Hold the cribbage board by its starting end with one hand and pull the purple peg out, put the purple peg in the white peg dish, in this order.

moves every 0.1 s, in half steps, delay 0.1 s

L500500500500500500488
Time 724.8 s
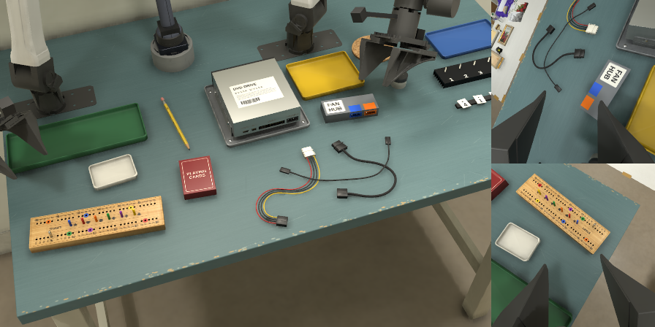C550 R394716435538585465452485413075 L557717484475578442456544578075

R500500498500498502500 L492494496498506494500
R500500492502494502500 L480486490494514484485
R500502484502490504500 L462476479490528470500
R502502478502484508500 L440470469487542460489
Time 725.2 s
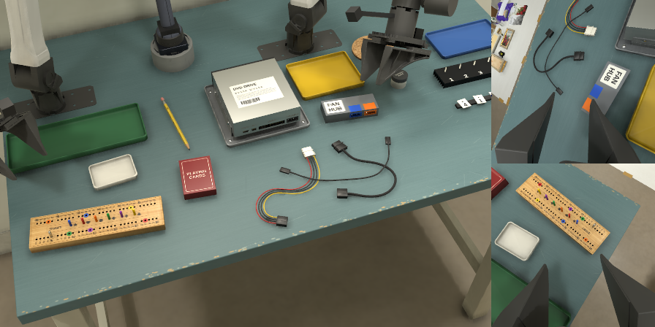C550 R394716434538586466454486412075 L554715483477578442464549580051

R502502476502482510500 L425470463485552456500
R502502474502480510500 L419474457483556456488
R500506474502480510500 L415478455483558458500
R502506474502480510500 L409482451483562460488
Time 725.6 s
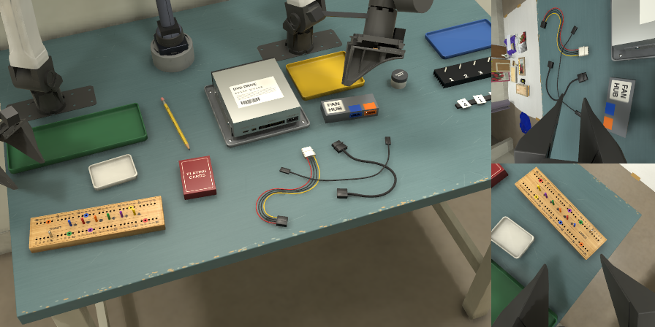C550 R395716430537588472466484407075 L539711476478578442509561579028

R502508476502482510500 L403484449483562464500
R502508476502480510500 L397484444481562464500
R500510476502480510500 L391490442481562464500
R500510474502480508500 L387496438481562464500
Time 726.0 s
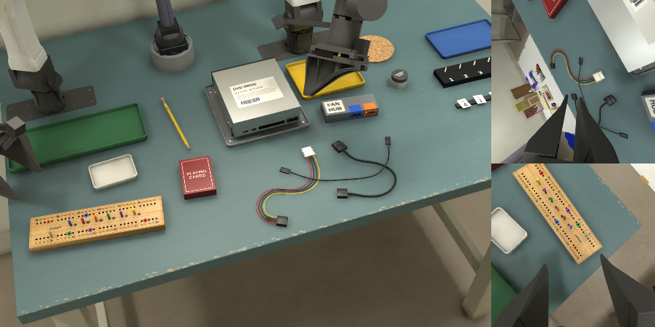C550 R395718425535591477480483403075 L520708466473577442554562557016

R500510476502480508500 L383500436480558466500
R500512476502480508500 L379500436480556468500
R502514476502480510500 L375504436478552468500
R502518478504480510500 L373506434476550468500
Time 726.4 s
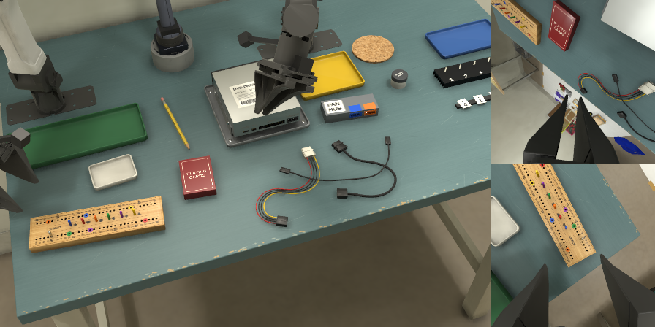C550 R395720420533593482494484402075 L497707454467576444583551521016

R502518480504480508500 L375512438476544470500
R500520482504480508500 L373516436476540472500
R500520484504482508500 L375522436476536472500
R500520488504484506500 L375524434476534474500
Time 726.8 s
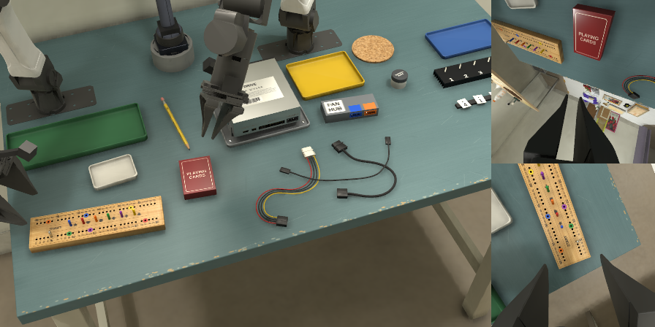C550 R396723416530595488508486401075 L472710441466574442593534488016

R500516492502486504500 L377530436476530474500
R500512496502490504500 L377536436474528474500
L387542444476524476500
R500504498 L407542457482518480500
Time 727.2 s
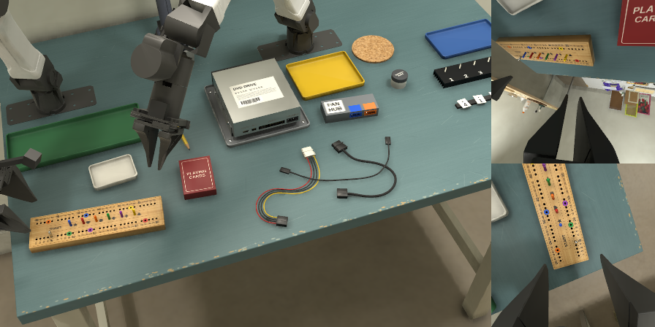C550 R396726415528596492516487402075 L448715428466569436593513466016

L430538469486512484500
L450532477490510488500
L470524486494506492500
hold
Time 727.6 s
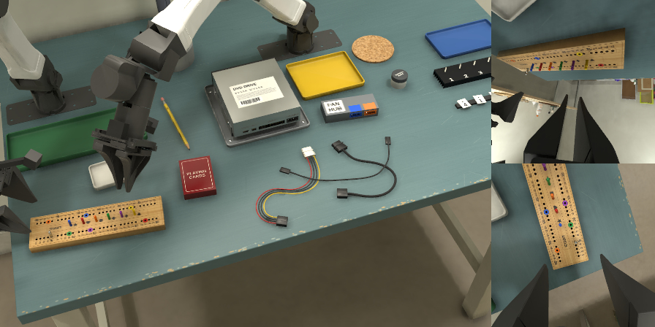C550 R396726415528596492515487402075 L436721423468567433590501457016

hold
hold
R506520510502494504500 L496506500500502500500
R512538516504492508500 L494512500
R514550520504490508500 L490516502500504500500
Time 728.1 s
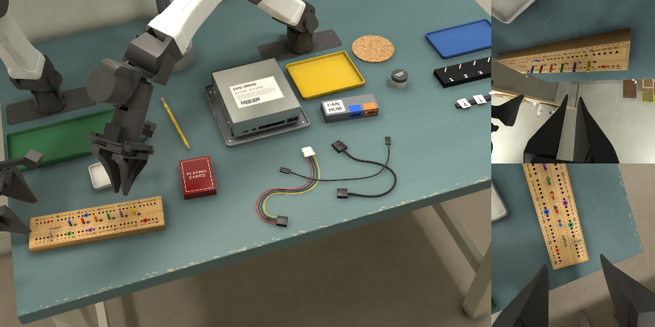C550 R396726415527596492517487402075 L435722422468567433590501457016

R508550514504492506500 L494518498
R502548506502496504500 L494518498
R502546500 L494520498502504498500
R502532492 L494518498
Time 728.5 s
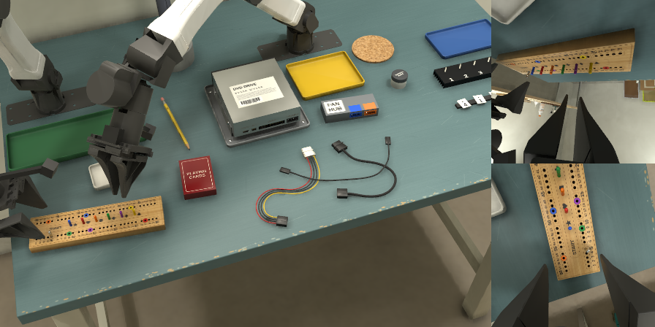C550 R398735417524597495522490403075 L434723422467566433590501456016

R504518484504500502500 L492516498
R502512486508502502500 L492512496500502500500
R500514494514502504500 L494512496500504500500
R500514500516502504500 L494514496
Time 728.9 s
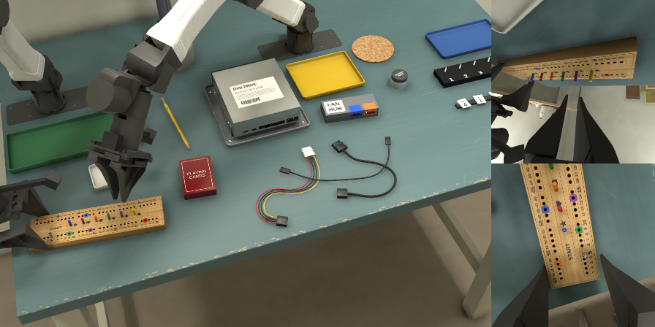C550 R398740416523597498521493403075 L434726421466567434589500455016

R500512502516500504480 L496516498
L498518498
R496510500504500504500 L498518498502502498500
R484530506506500512500 L498518500
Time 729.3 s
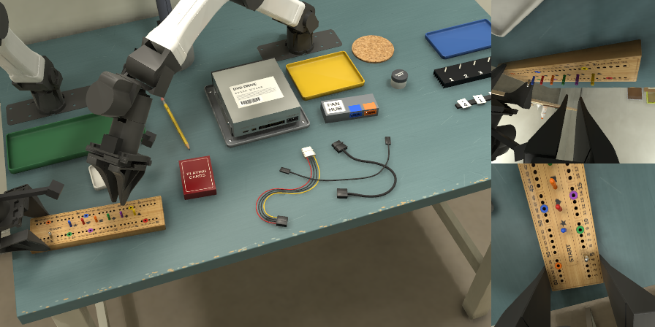C550 R398741416522597507521502402070 L433728421466567434589500454016

R470554512510498520500 L504516498
R456576519514498530500
R446594525517496538500
R440598527517498538500
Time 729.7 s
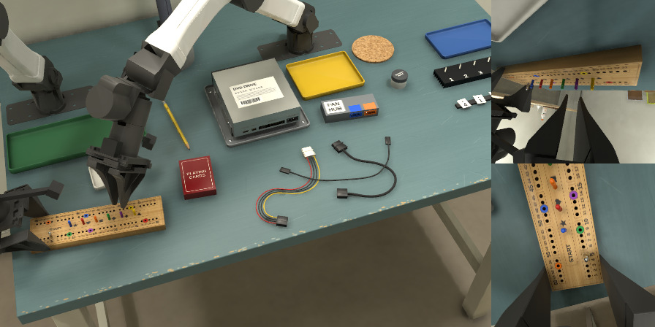C550 R398742416520598507521502402070 L433729420466567434589500454016

R440596527517498538500 L500510500
R444596527
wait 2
L500516494502500500500
L502526490502498500500
L500530488
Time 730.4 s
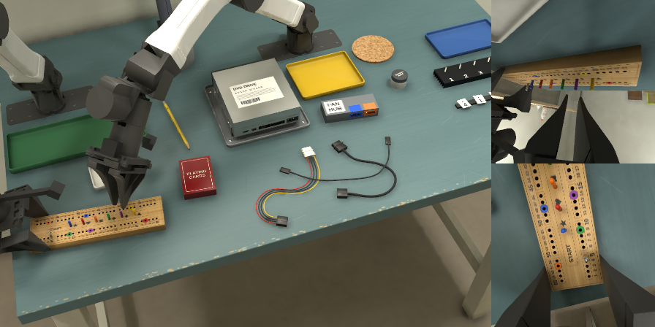C550 R397742416520598507521503402070 L433730420466567434589500454016

L496524490
L494518492
L496512494498500502484
L500508494
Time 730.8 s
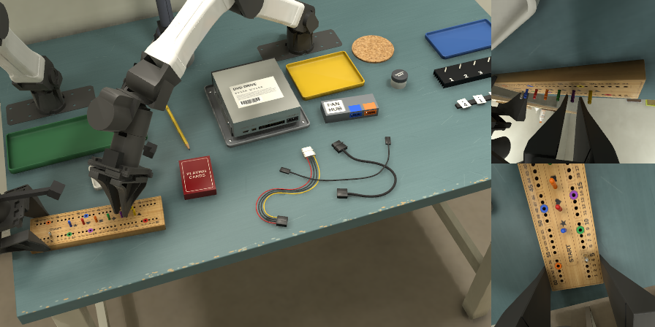C550 R398742416520598507521503402070 L433734419467568435589500455016

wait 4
L496482490494500504500
L492460484488500508500
L488444478484500512500
L484428474480500514500
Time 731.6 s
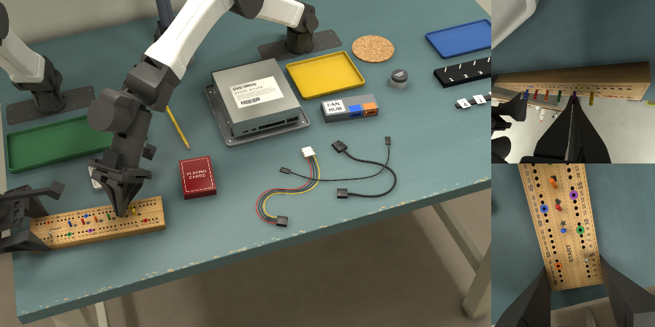C550 R398742416520598507521503402070 L433734418466567434589500455003

L480412472478500516500
L482400466476498518500
L478390466474498518500
L479382462472498520500
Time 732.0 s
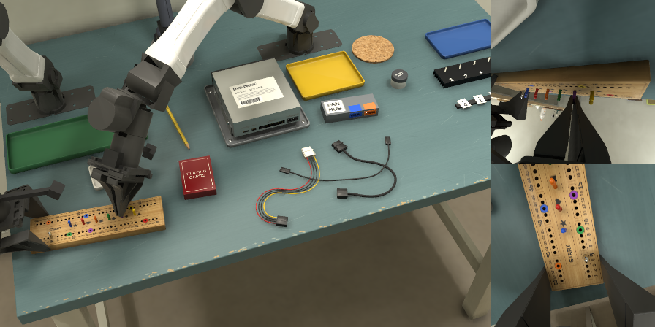C550 R398742416520598507521503402070 L432733418466566433589500455003

L479378458
L475386462472500520500
hold
L490446484
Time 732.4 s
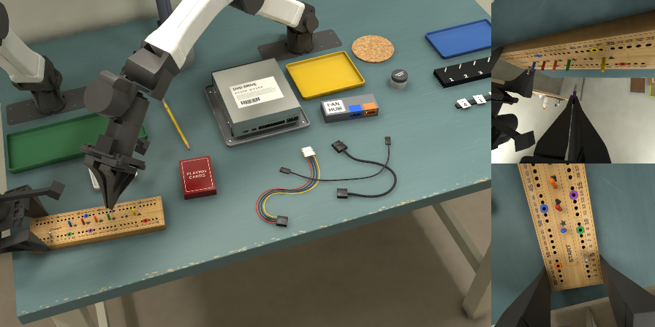C550 R397742416520598507521503402070 L430721415462558428589502454003

hold
L502490494496498502500
hold
hold
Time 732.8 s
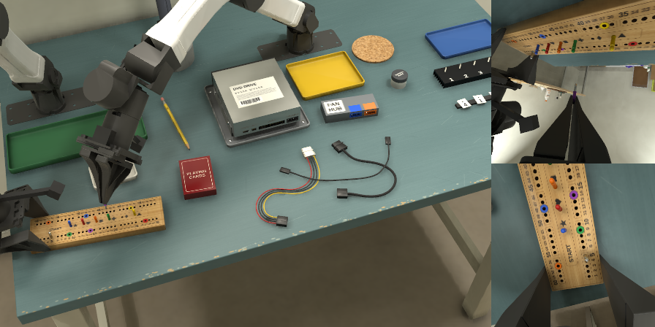C550 R398742416520598507521503402070 L429718414460554426589503454003

R458572519514498526500 L502492508500502500500
R474546512510500516500 L500492524502508498500
R490524506506500508500 L499494540506512494500
R502506500502500500510 L495494556508516492500
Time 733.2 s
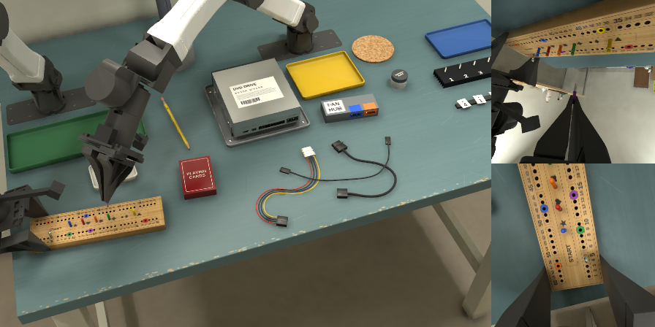C550 R398741416520598507521502402070 L429718416459556428588502452003

R498504498502502500500 L491494566508520490500
R498502498502502500500 L491496570508522490500
R498496498 L493500570510522492500
R496484500 L495502570512520492500
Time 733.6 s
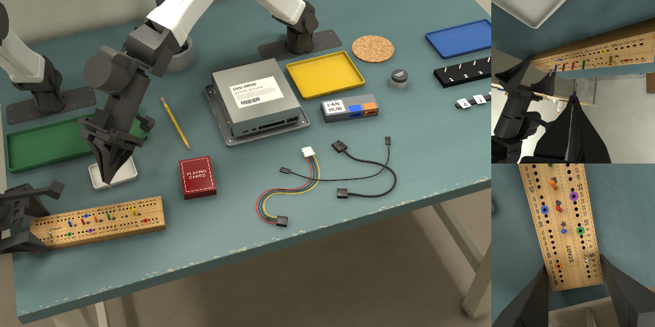C550 R398741416521597507521502402075 L428718428454563437581500441003

R496462502 L495506568510520490500
R492442500 L495508566510520490500
R480430496 L497512566510520492500
R466430492 L497516564508516494500
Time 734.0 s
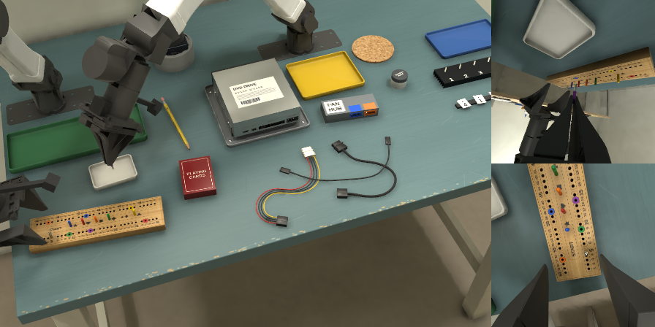C550 R397733416521597508521504402075 L427721441451570449572500431003

R458442491 L497520556504510496500
R456450493 L497522544
R464464495 L496518526
R472478496 L498514512
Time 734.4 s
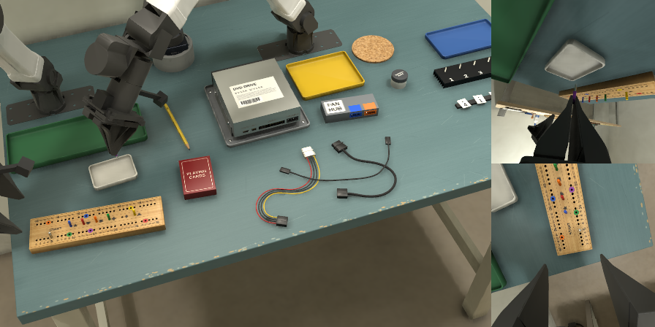C550 R390722415521597507520503402075 L427726451450573454568500427003

R482492498 L498504506
hold
L498494502
hold
L498496500
L492516500500500502500
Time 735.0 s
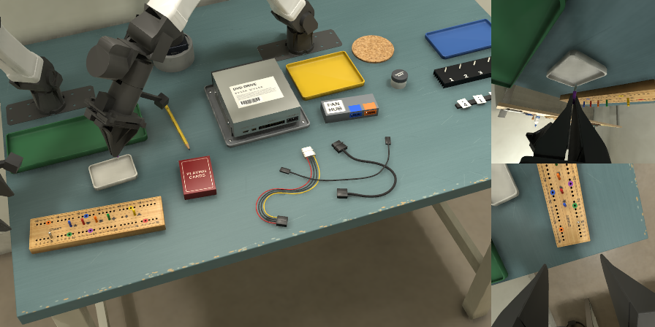C550 R387720414521597507520502402075 L427728452450573454568501426003

L486536500500500504500
L486544498
L492542496502500502500
L496534498
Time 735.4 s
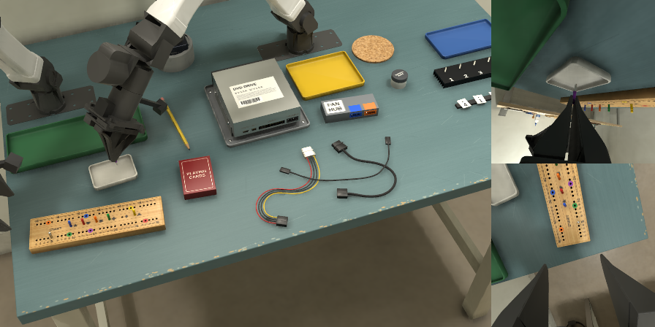C550 R387720414521597507520502402075 L425733452448572454568501426003

L494528502502502500519
hold
hold
hold
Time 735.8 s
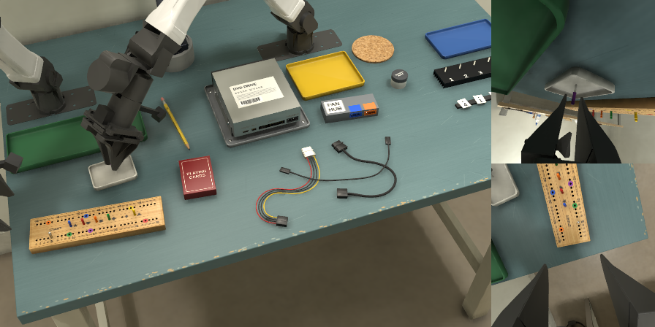C550 R387720414521597507520502402075 L424736450447571454568502426022

hold
hold
hold
hold
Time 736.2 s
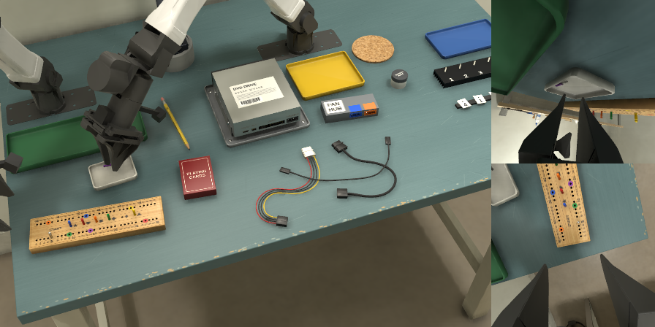C550 R387720414521597507520502402075 L424736451447571454568502426022

hold
hold
L508494510
L516468516504500498513
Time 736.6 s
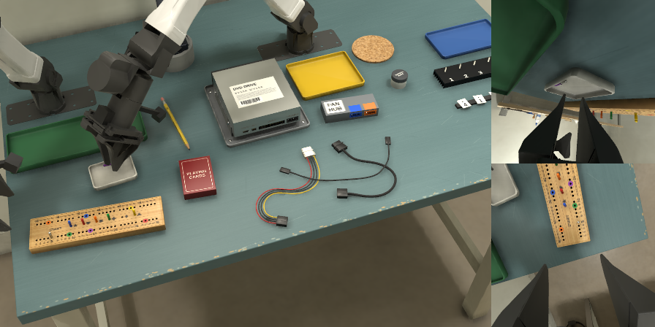C550 R387720414521597507520502402075 L424735451447571454568502426022

L526438526
L532418534500502500531
L537416541
L541426541500500502520
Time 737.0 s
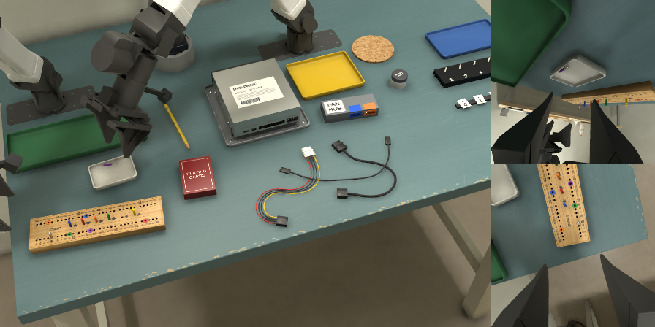C550 R387720414521597507520502402075 L429725455448573455568502426055

L535450539
L528470530
L520488520
hold
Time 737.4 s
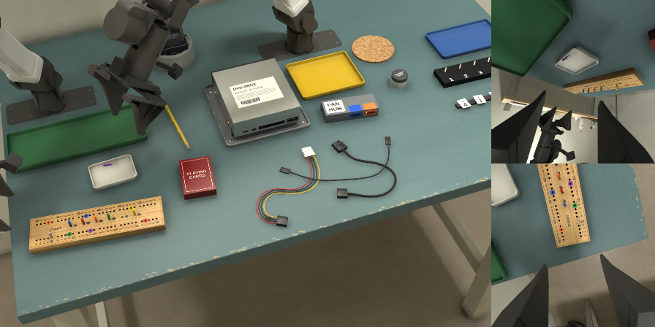C550 R387720414521597507520502402075 L436715461448572454568502426075

L502496506
hold
hold
hold
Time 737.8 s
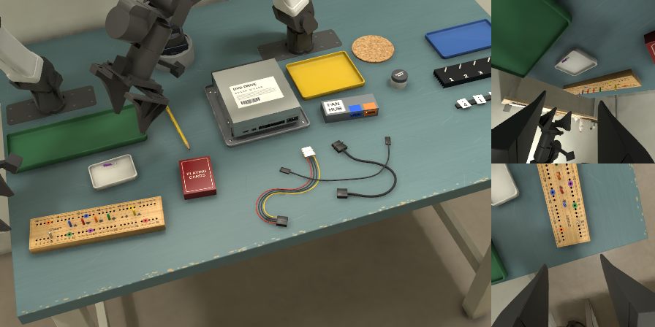C550 R387720414521597507520502402075 L436716462448573455568502426075

hold
hold
hold
hold
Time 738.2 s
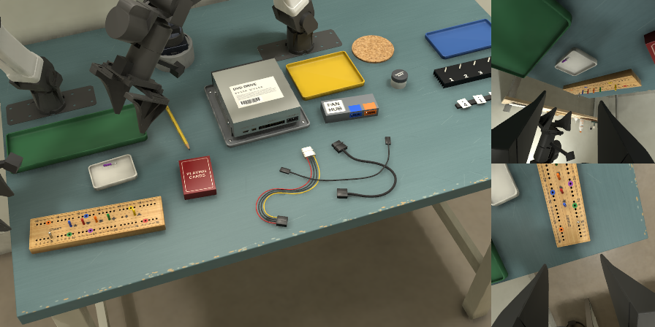C550 R387720414521597507520502402075 L436716462448573455568502426075

done
